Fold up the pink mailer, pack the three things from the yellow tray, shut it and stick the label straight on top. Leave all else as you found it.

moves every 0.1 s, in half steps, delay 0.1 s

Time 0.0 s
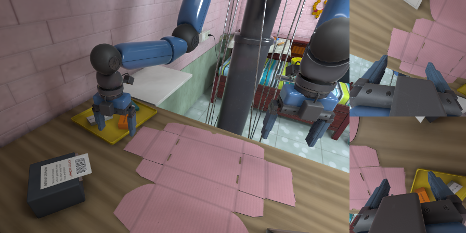C535 R458605373500600500402500521094e510547434 L572580342500600500402500521094e615545405

hold
B495500494
B484502479
B472504462
B466505455
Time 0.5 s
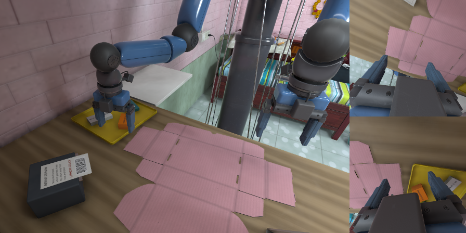C535 R456606381500600501403500525094e510547439 L568581346500600501403500525094e614545407

B469504460
B481502474
hold
hold
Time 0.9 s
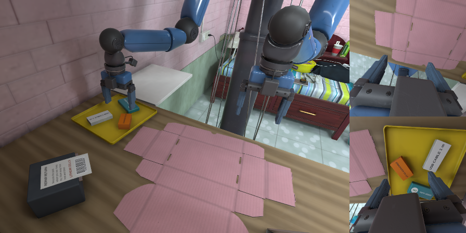C535 R452604410500600499406500535094e512547460 L560579364500600499406500535094e612545417

hold
hold
hold
hold
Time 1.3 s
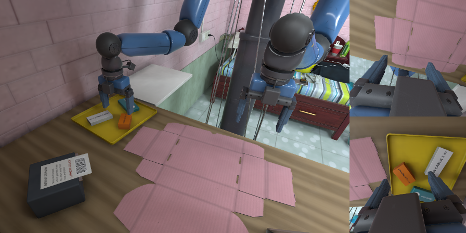C535 R451606404500600501406500534094e512547459 L559581358500600501406500534094e612545416

hold
hold
hold
hold
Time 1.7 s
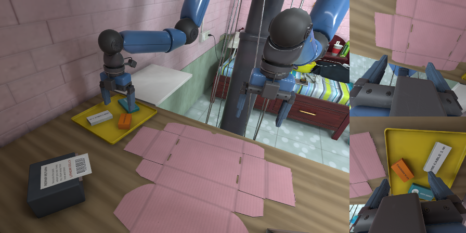C535 R452605407500600500406500534094e512547460 L560580361500600500406500535094e612545416

R508502479500484500460 L505518473500500500460 B500500500
R518500464500468500460 L513534454500500500460
R522498457500464500460 L518544442500500498460
R521498453500464500460 L519550434
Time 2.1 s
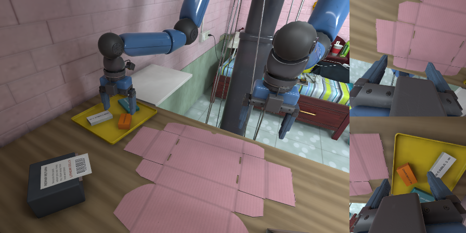C535 R454606401500600500402500519084e512547458 L561586353500600500406500535094e612544414

R521502451500462500460 L518552428
R519502452500462502460 L518552426498500500460
R519502452500462502460 L518552428498500500460
R521502453500462500460 L519550432498500498460
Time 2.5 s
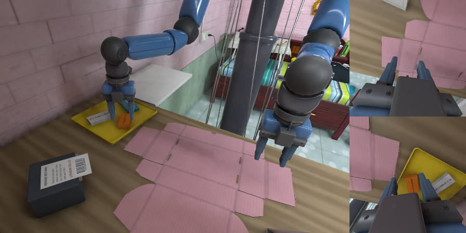C535 R459606391499600501400499490047e511545452 L566598337501600500406501535042e610540405

R521500455500464500460 L517544438498502498465
R521500455500464500500 L514538444
R519500454500462500500 L509522467
R519502454500462500500 L501506490
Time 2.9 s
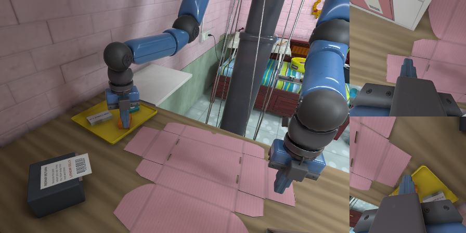C535 R464607380499600501407499462000e511542446 L569607324502600500406502535000e607532393

R519500454500462500500
R521500455500462500500
R521500453500464500500
R519500454500464500500
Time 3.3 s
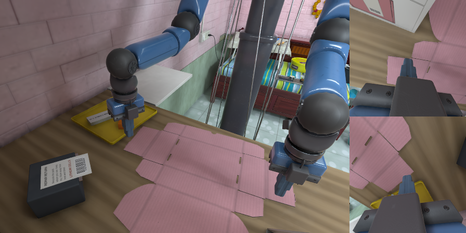C535 R468607370499600501423499437000e510539439 L569607324502600499406502535000e607531392

R519500454500464500500
R520500458500466500500
R511500475500480500500
hold
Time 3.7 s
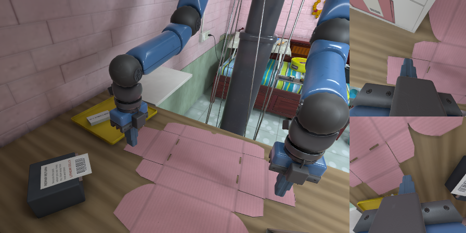C535 R472607360498600501441500419000e509533430 L569607324502600499406502535000e607531392

hold
R500498502
hold
hold
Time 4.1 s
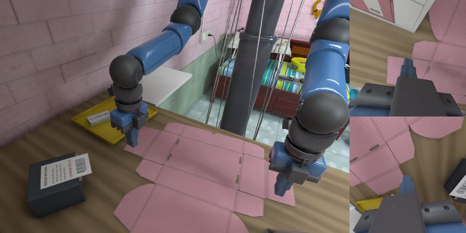C535 R473607360498600501442500419000e509533429 L569607324502600499406502535000e607531392

R500504500 L502504500
R500518500e500520502 L500518500e500516498
R500532500e502538502 L500532500e500534498
R500540500e502544502 L500538500e500542498
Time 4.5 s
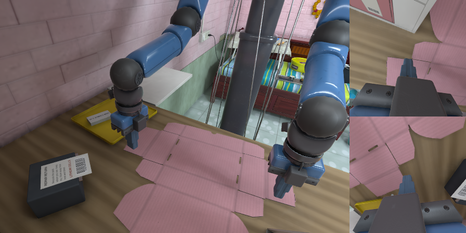C535 R473610360498600501442500419000e509534429 L569610324502600499406502535000e607532392

R500534500e500538500 L500534500e500536498
R500522500e500526502 L500522500e500524500
hold
hold
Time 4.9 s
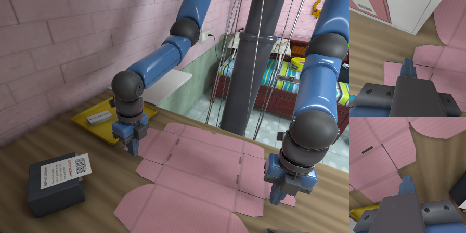C535 R473617360498600501442500419000e509542430 L569617324502600500406502535000e607540392

hold
hold
hold
R500526500500498500500 L502528502
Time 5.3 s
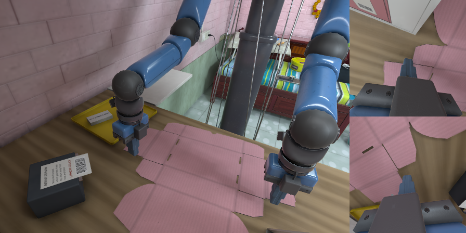C535 R473617360498600501442500419000e509542430 L569616324502600499406502535000e607540392

R502550502 L502552504500498500500
R502548502 L502548504
R500532500 L500530500
R500514500 L500514500
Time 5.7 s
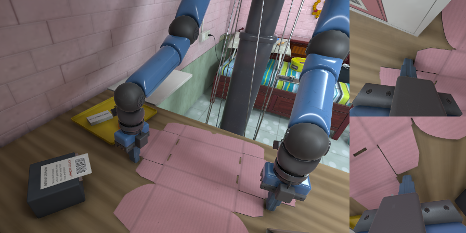C535 R473625360499600501442500418000e508540427 L570626325502600500406502535000e606538390

R500506500 L500506500
hold
hold
R510504497 L490504503
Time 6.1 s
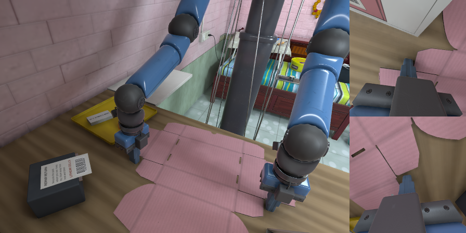C535 R473626360498600500442499418000e508539426 L570626325502600499406502535000e605537389

R519502492 L481502508
R517502494 L483502508
R508500497 L492502503
R506496497 L492498503
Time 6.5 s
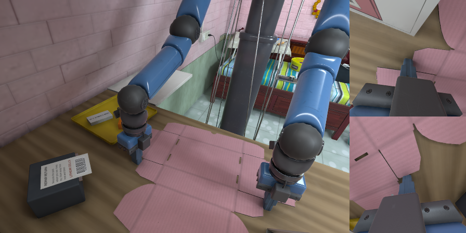C535 R475626360498600501442499418000e509539426 L568626325503600499406503534000e604537389

R506492497 L492492503502500504500
R508484497495500487500 L490484503506500515500
R512478497489500473500 L490476505511500527500
R517472494486500465500 L485468508514500533500
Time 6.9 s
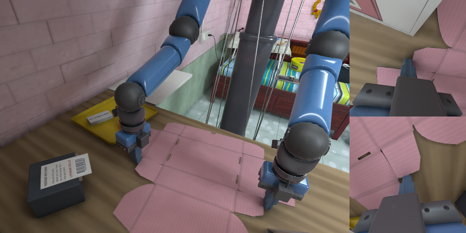C535 R475623359503600499442501418000e509540427 L567624325496600502406496534000e606538390

R521466494486500463500 L479464510514502535500
R531464489488500463500 L471464511514502537500
R533466486488500467500 L467464512514500535500
R538466484489500473500 L461464514511500527500
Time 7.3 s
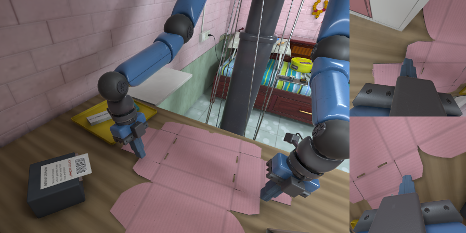C535 R480616358529595490443508418000e504539429 L563616327471595511411469533000e612542391

R545472485492500481500 L456470517506500519500
R550478483497500494500 L452478519501500506500
R554486480503500506500 L448488522497500494500
R556500482505500512500 L446500522497500488500
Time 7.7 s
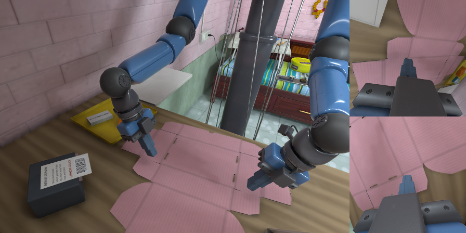C535 R490611354538591486444510418000e506541430 L552610331462591514414459532000e612542392

R552512480505500512500 L448512520497500486500
R546522481503500512500 L452522517495500488500
R542532483503500512500 L458532517495500490500
R535538488503500510500 L465538514497500490500
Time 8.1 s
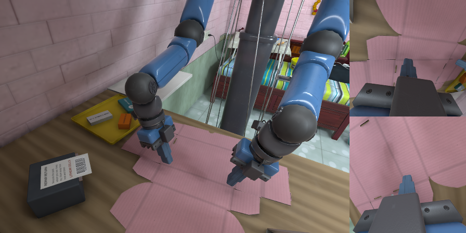C535 R501614350529595489443508418000e513543429 L541614335470595512411468533000e603539393

R527538491503500508500 L473538511497500492500
R517538494503500506500 L483536506497500494500
R510530495 L490532503
R504516498 L496516502498500498500
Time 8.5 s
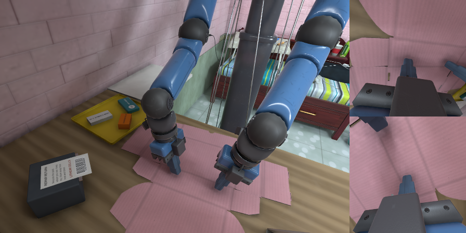C535 R506623348524597491443507418000e517541425 L536622337476596510410474533000e594530388

hold
hold
hold
R492484505500500502500 L506486497
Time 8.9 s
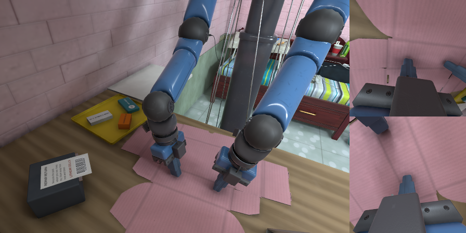C535 R507624348524597491443507418000e517540424 L535624337476597509409475534000e592526386

R483468508502500504500 L512470495500500498500
R479464508502500504500 L516464496500500496500
R460470516503500508500 L533470490497500492500
R425484530506500515500 L566486477494500485500
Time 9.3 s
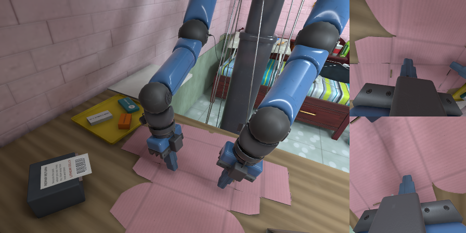C535 R503618349521597492443506418000e517542427 L538617336478597509409477534000e596534391

R404496538508500519500 L587496467492500479500
R398498539508500521500 L593498464492500479500
R400496539508500521500 L589500466492500479500
R407496536508500519500 L581498469494500481500
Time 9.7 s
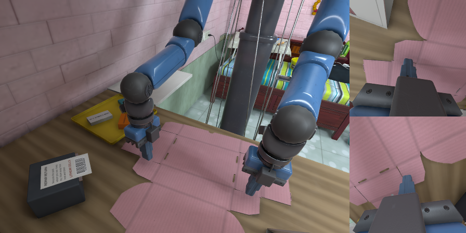C535 R481616357507600497442502418000e512543429 L557616329493600503406492535000e603539393

R433496527506500515500 L560496478494500485500
R471498511 L527498491
hold
L500500500
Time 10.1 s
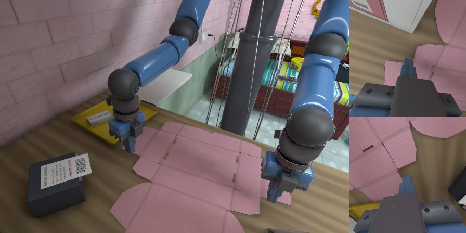C535 R470616362498600501442500418000e508542430 L568616325502600500406502535000e607541393

R500498500
R500502500 L500504500
R500512500e500512500 L500512500e498512498
R500518500e500522500 L500516500e500520500
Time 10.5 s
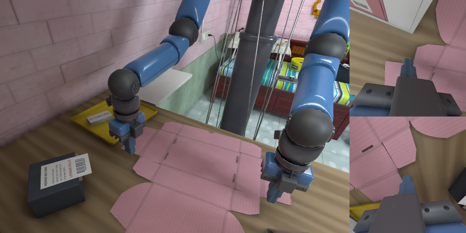C535 R470617362498600501442499418000e508542430 L568617325502600500406502535000e607540393

R500514500e500518500 L500512500e500518500
R500502500
L500500502
hold
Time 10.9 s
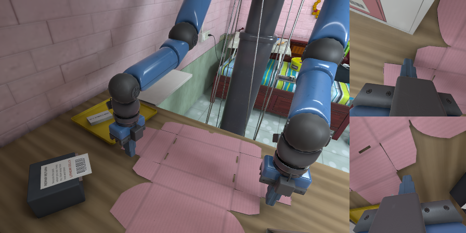C535 R470619361498600501442499418000e508545430 L567619325502600500406502535000e607544393

hold
hold
R502518500 L498518502
R504534500 L496534502
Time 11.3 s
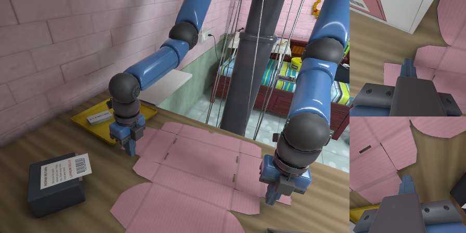C535 R470619362498600501442499419000e508545430 L567619325502600499406502535000e607544393

R504532498 L496532502
R504522498 L496520500
R512512497 L490510505
R519504494 L487502507
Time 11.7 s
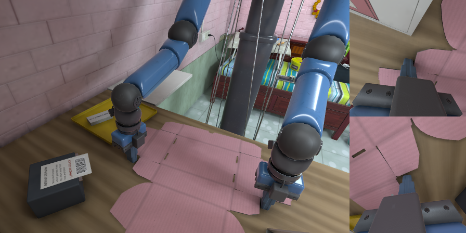C535 R471626361498600501442500419000e508544428 L566626326502600500406502535000e605542391

R523502491 L496502502
R523502491 L508502495
R521502492 L508502497
hold
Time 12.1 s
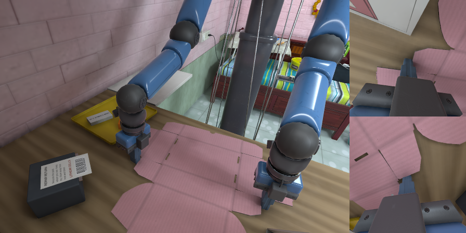C535 R474626360497600501442499419000e509544428 L567626326502600499406503535000e605541391

R512498497 L498498500
R512492497 L496492500
R510482497 L492482503
R512474497 L490474505
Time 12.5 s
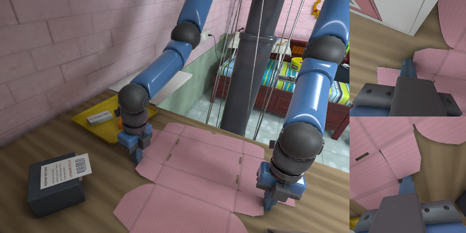C535 R475624360497600501442499418000e510545428 L568625325502600499406503535000e605542391

R514472497 L489470507
R513474495 L487472507
R512484497 L488482505
hold
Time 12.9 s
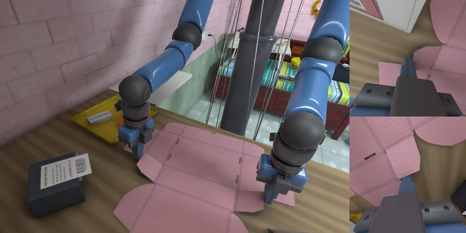C535 R476619359497600501442499418000e511546430 L566619326502600499406503535000e606543393

hold
hold
R510494497497500490500 L490492503505500508500
R515484494494500485500 L487484505508500515500
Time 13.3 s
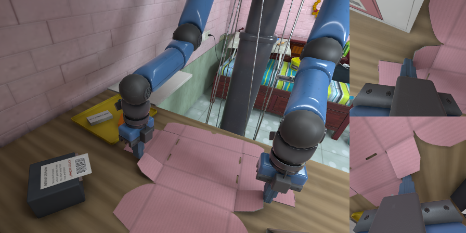C535 R477618359498600500442499419000e512546430 L566618326502600500406502535000e606544393

R517482492494500483500 L483482506506500519500
R519484492494500481500 L481482508506500519500
R521484492494500481500 L479482508508500517500
R521486494494500483500 L479486508508500517500
